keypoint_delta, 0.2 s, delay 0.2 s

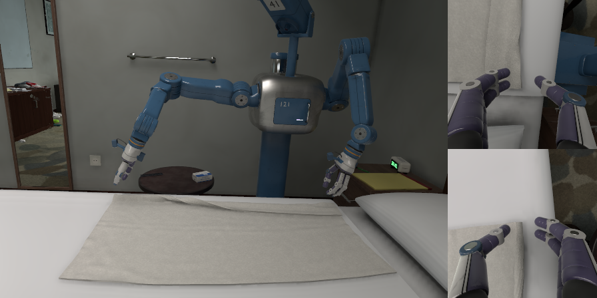R -374 433 1061, -44 90 0, 1 1 100, 40, tips 0 -29 146, 12 28 147, -12 28 146. L 420 433 1055, -36 93 10, -8 -14 99, 40, tips 0 29 145, 12 -28 147, -12 -28 147. Camera 1101, 1 27 96, 100 -5 0

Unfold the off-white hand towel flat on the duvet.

R499500500501501498503502507t500498500i500503500m500502500 L493499495500498509498501500t500500500i500500500m500500500
